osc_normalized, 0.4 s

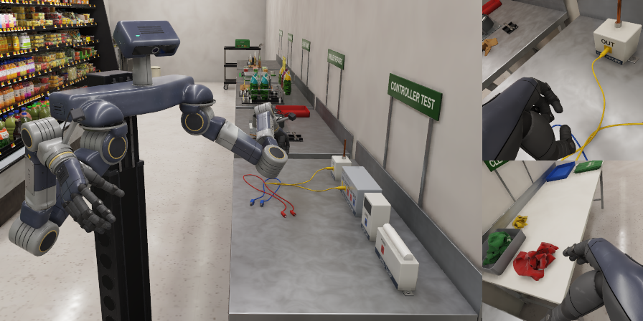R 384 -447 316, 58 52 -63, 59 -80 -11, 96, tips 15 -12 123, 21 106 124, 4 106 125, -13 107 122, -28 104 102. L 210 636 128, 25 -1 -97, 21 -98 7, 10, tips 18 -29 107, 18 -65 108, 6 -44 74, -10 -40 66, -21 -39 60. Base. Camera 1112 -1060 706, -53 79 -30, 83 56 1

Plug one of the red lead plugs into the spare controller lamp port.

[-0.002, -0.004, -0.001, 0.000, 0.000, 0.000, -1.00, 0.000, 0.000, 0.000, 0.000, 0.000, 0.000, 0.000, 0.000, 0.000, 0.000, 0.000, 0.000, 0.000, 0.000, 0.000, -0.002, -0.003, 0.002, 0.000, 0.000, 0.000, 0.80, 0.000, 0.000, 0.000, 0.000, 0.000, 0.000, 0.000, 0.000, 0.000, 0.000, 0.000, 0.000, 0.000, 0.000, 0.000, 0.346, -0.285, 0.100]
